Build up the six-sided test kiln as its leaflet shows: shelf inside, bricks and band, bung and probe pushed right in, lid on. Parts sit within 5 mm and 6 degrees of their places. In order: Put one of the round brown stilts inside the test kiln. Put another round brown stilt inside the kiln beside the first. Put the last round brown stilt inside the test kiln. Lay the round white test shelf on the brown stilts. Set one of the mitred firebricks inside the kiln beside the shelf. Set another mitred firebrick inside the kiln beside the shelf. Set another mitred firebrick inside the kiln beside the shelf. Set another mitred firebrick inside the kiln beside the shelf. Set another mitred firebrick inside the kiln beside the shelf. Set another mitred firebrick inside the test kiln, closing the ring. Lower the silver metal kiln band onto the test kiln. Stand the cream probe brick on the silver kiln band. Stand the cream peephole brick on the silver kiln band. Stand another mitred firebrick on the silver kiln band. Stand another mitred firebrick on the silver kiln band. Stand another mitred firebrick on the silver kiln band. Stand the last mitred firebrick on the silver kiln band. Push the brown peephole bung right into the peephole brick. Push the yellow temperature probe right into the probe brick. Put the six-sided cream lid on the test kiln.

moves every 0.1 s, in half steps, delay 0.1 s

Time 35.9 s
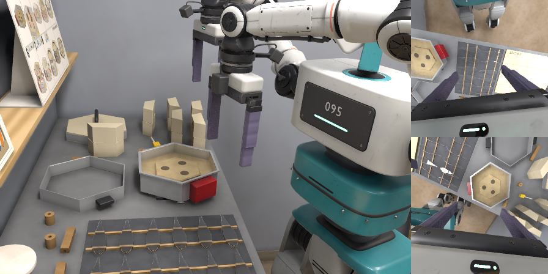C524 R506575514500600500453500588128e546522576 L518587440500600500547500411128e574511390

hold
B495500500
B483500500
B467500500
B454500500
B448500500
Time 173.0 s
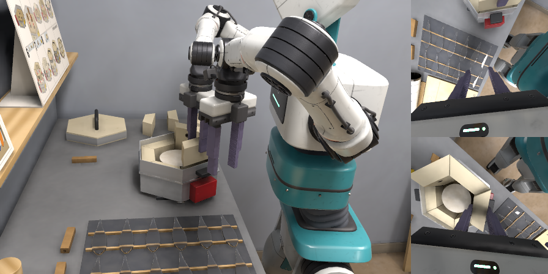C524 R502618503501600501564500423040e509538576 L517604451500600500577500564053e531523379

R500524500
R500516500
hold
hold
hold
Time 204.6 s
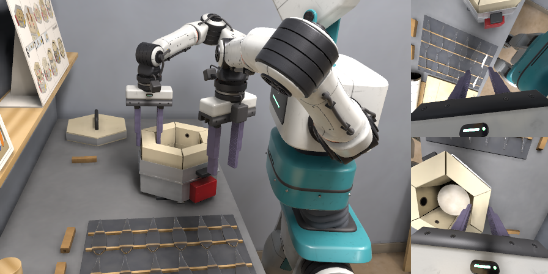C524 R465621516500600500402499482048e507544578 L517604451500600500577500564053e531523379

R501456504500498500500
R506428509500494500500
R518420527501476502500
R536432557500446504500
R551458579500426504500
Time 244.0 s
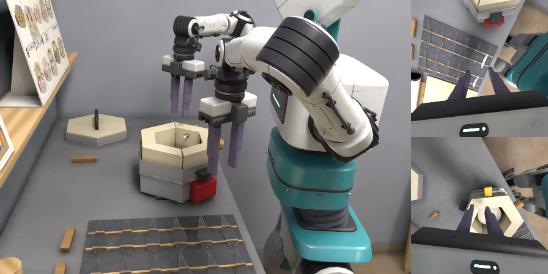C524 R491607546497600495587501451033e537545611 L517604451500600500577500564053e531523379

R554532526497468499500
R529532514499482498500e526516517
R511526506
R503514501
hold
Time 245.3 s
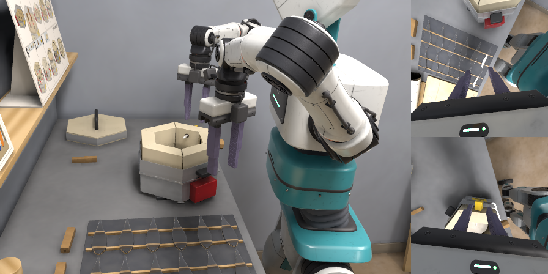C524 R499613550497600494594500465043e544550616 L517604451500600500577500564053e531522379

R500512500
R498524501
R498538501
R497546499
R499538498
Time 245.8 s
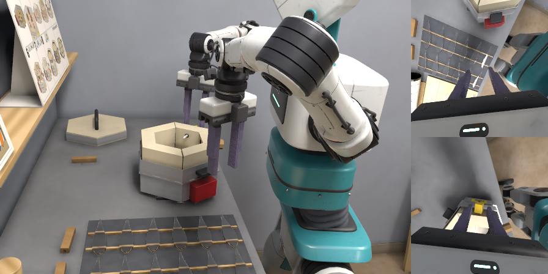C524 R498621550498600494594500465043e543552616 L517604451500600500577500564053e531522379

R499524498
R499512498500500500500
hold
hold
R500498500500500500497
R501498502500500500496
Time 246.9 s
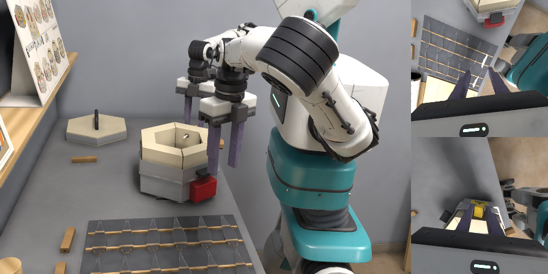C524 R498624550498600494594500465032e542553616 L517604451500600500577500564053e531522379

R500500500500500500497
hold
R500500500500500500497
hold
R500500500500500500497
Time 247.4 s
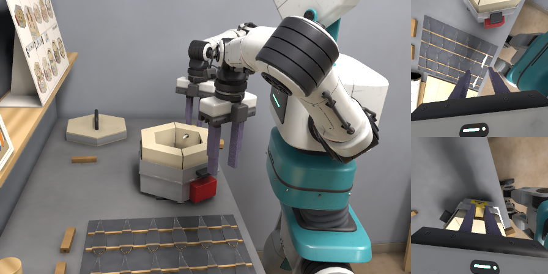C524 R498624550498600494594500465026e542553616 L517604451500600500577500564053e531522379

hold
R500500500500500500497
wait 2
R500500500500500500515 L500492489
R500498500 L499482477
R499488498 L500468457
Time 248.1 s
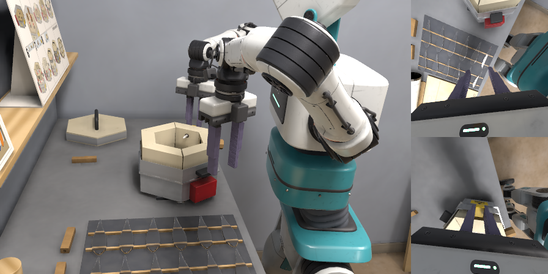C524 R498624550498600494594500465024e542553616 L517603450500600500577500564053e533523376

R497472499 L500456442
R490446506501498502500 L499450434
R476432516504496505507e502474495 L500452435
R441450537511492511500e492478490 L500464452
R408478554516488517500e485486489 L499478470
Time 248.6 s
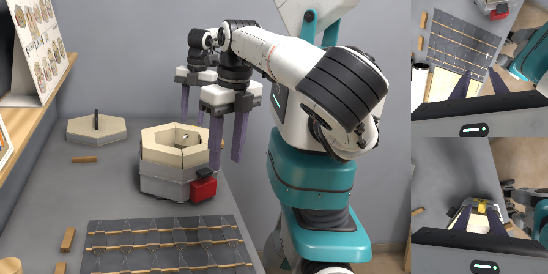C524 R494612552495600496595504468046e542549615 L517591434499600501577500564053e546531364

R392504565518486519500 L497490486
R389516568521484520500
R389522566522484521500
R389520566522484521500
R389520566523484521500e472502483
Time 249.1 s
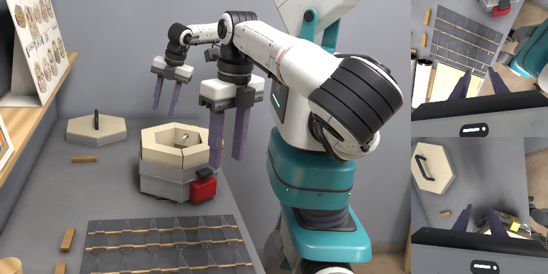C524 R465614570477597511596525483046e536550612 L516589431500600500577500564053e547531363

R389522568525484520500e471500481
R389520566525486520500
R389520566525486520500
R389520566525484518500
R392518565525486518500
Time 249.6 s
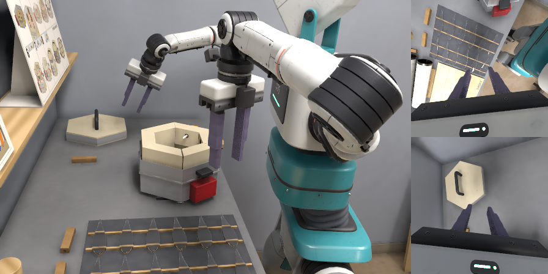C524 R434619588459587527591542504046e526552605 L516589431500600500577500564053e546531363

R405516558524488516500
R418514548520490513500
R442510534515492511500
R465506520509494507500
R484502509
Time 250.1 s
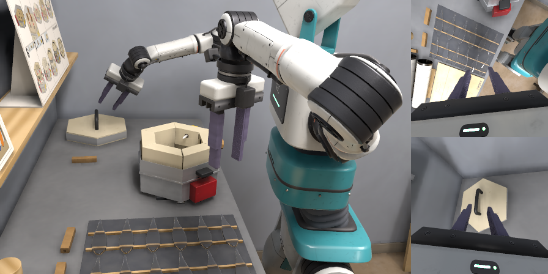C524 R413623601447576537585549520046e518556599 L516589431500600500577500564053e546531363

hold
R499502498501500502500
R500502500
hold
hold
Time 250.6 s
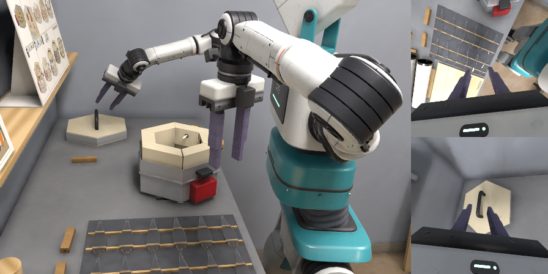C524 R412623601446575538584550521046e518556599 L516589431500600500577500564053e546531363

hold
R510496494500500500497e505486502
R524492484500500500496e513486510
R543484468499500498500e523486519
R564480455497502497500e529480523
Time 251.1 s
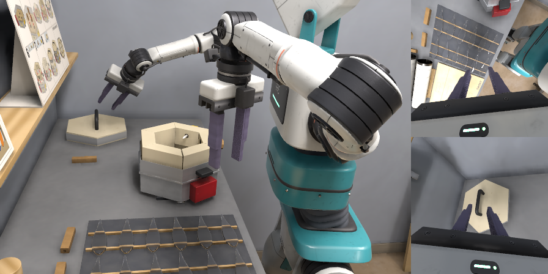C524 R417621597446575538584550521042e521554601 L516589431500600500577500564053e546531363

R579476438493506494497
R589476426489510489500
R595478419483512485497
R595480414480516482500
R595480414478518479497
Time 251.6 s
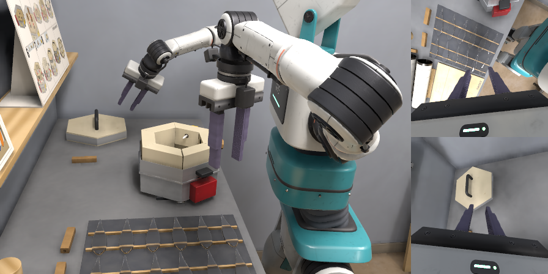C524 R441615578457584533590543508036e526548605 L516589431500600500577500564053e546531363

R596480412478518477500e494474485
R595480410480520476500e493470483
R595480410482520477500
R595480410482520477500
R595478410481520475500
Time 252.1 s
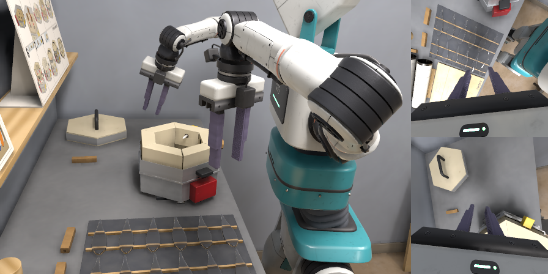C524 R467609554479595522596524485033e524542600 L516589431500600500577500564053e546531363

R595478410481520475500
R594480413483520474500e484478472
R582496424487518477500
R564514440491514482500
R539526463493508488500
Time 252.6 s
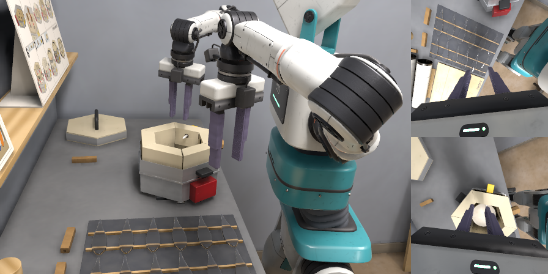C524 R490607533501599511594503467033e520538594 L516589431500600500577500564053e546531363

R516526485
R503518497
hold
R500500500
hold
R500502500
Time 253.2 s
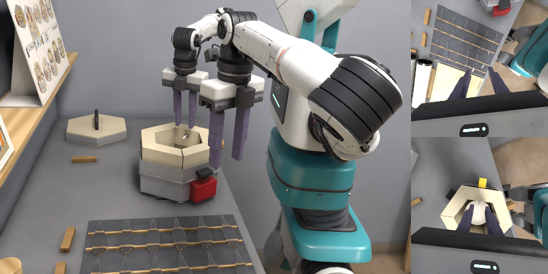C524 R492611531504599510594500466033e519540593 L516589431500600500577500564053e546531363

R499514503500502500500
R500528504
R500540504
R499548503
R501552502
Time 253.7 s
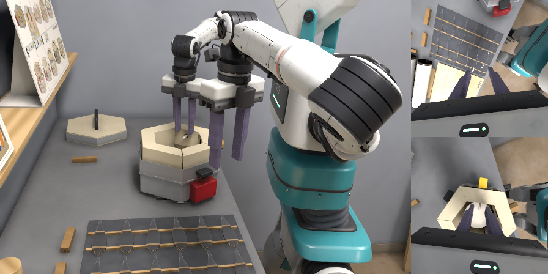C524 R491619532504599510594500465033e518544594 L516589431500600500577500564053e546531363

R501548502e496512500
R501532504e498506501
R502514506
R503504507
R503502507
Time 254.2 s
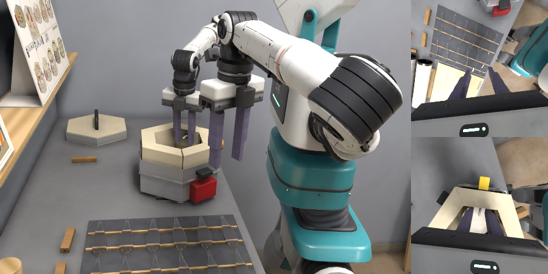C524 R492627533504599510594500465033e517546595 L516589431500600500577500564053e546531363

R503500507
R503500507
hold
hold
hold
R498496494
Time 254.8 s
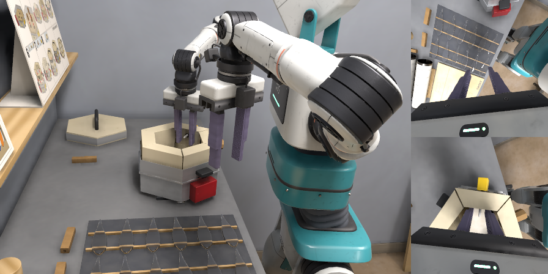C524 R492627534504599509594500465033e518546596 L516589431500600500577500564053e546531363

R496490491
R497472493
R499454496
R500442500
R501436502
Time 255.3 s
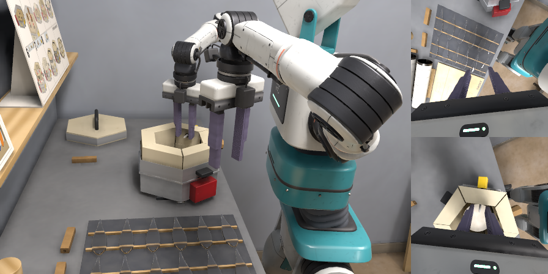C524 R492617533504599509594500465033e519543595 L516589431500600500577500564053e546531363

R504436509498500501500
R510446524494500502510
R519472548489500504500
R525496568483500505500
R526510569483500505500
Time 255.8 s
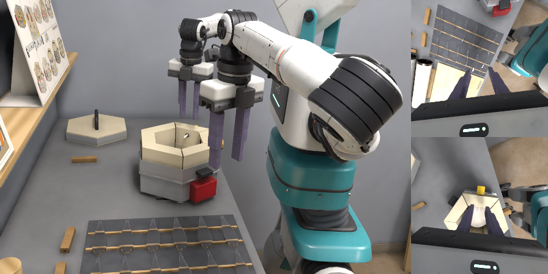C524 R496607543500600501594500465043e532544608 L516589431500600500577500564053e546531363

R522516560487500505500
R514522535493500503500e552526533
R505526513
R501516502
R500506500
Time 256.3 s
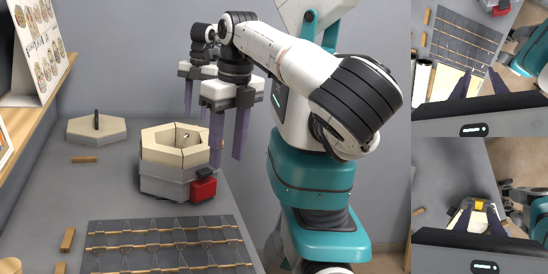C524 R499612551498600494594500465043e544551616 L516589431500600500577500564053e546531363

R500500500500500500500
hold
R500502500
R498514501500498500500
R496530501500496500500
R497544499500496500500
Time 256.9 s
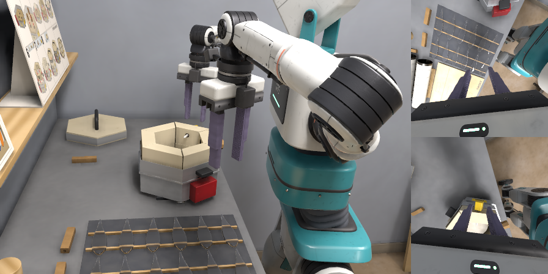C524 R498615551498600494594500466043e544552616 L516589431500600500577500564053e546531363

R499552496
R499542498
R499528498
hold
R500504500
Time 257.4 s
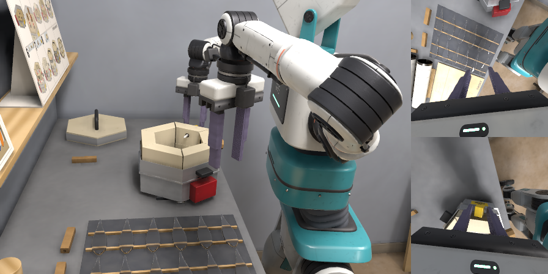C524 R498625551498600494594500467043e543555617 L516589431500600500577500564053e546531363

hold
R500500500500500500497
R500498500500500500496
hold
hold
R500500500500500500497
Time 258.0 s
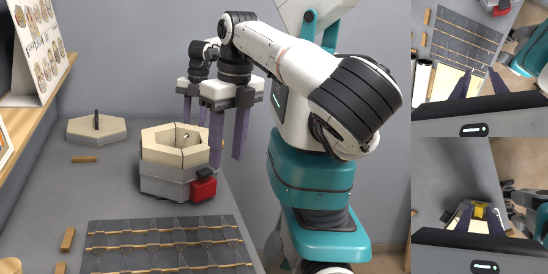C524 R498624551498600494594500467039e543555617 L516589431500600500577500564053e546531363

hold
R500500500500500500497
hold
R500500500500500500497
hold
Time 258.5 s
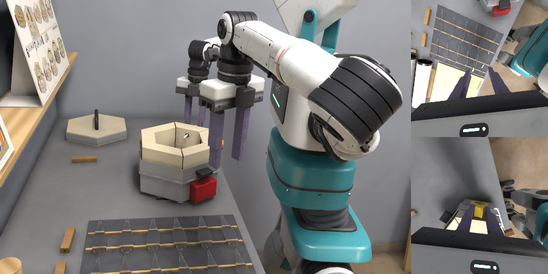C524 R498624551498600493594500467030e543555617 L516589431500600500577500564053e546531363

R500500500500500500497
hold
R500500500500500500497
hold
R500500500500500500497
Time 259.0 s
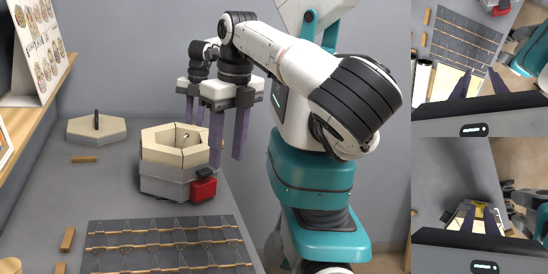C524 R498625551498600493594500467024e543555617 L516589431500600500577500564053e546531363

hold
hold
R500500500500500500496
R500500500500500500509
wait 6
R500500500500500500522
hold
hold
hold
R501494502
R502482506
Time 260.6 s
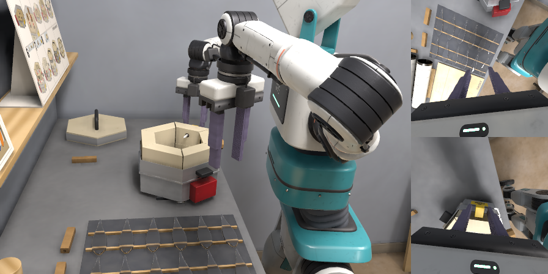C524 R498624551498600494594500467046e543555617 L516589431500600500577500564053e546531363

R504460509
R506438515
R493434525501498502500
R467448537502494506500e512484502
R437470547504488511500
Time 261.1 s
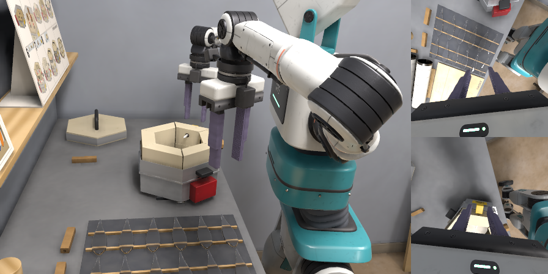C524 R497611556496600494595502468046e547553618 L516589431500600500577500564053e546531363

R407492557509484518500
R392508563511482522500
R387510567511482522500 L500500500
R387510567513482523500
R386510565513480523500e478498489
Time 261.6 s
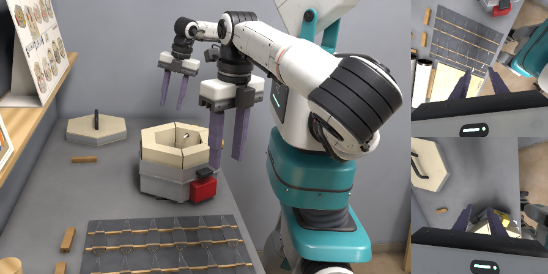C524 R470610572480598500597519484046e543554616 L516589431500600500577500564053e546531363

R386510565515480522500e475494486
R384508566516482524500
R386508565515482522500
R386508565515482522500
R386510565518484523500
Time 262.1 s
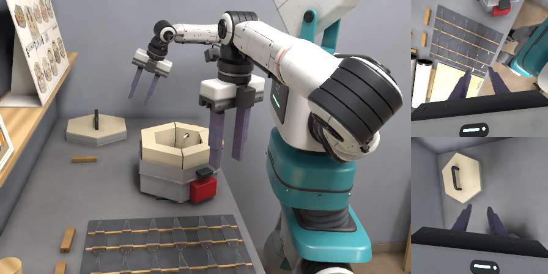C524 R440612590462592507592538505046e534554612 L516589431500600500577500564053e547531363

R387514563517484521500
R397524554516486517500
R415540541512492513500
R439544525506496509500
R461536511502498506500
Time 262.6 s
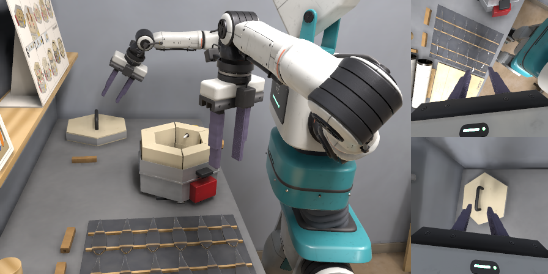C524 R413619604449585513585548521046e522560603 L516589431500600500577500564053e547531363

R480522504
hold
hold
R500502500
hold
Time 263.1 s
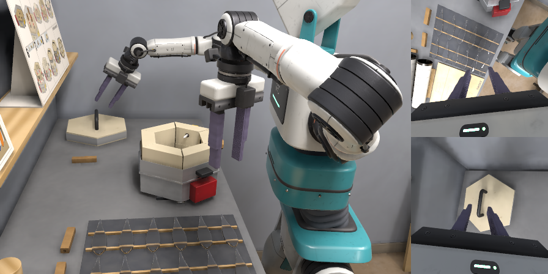C524 R409623605447584513584550521046e520561602 L516589431500600500577500564053e546531363

hold
hold
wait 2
R494510500
R486520503
R476536505
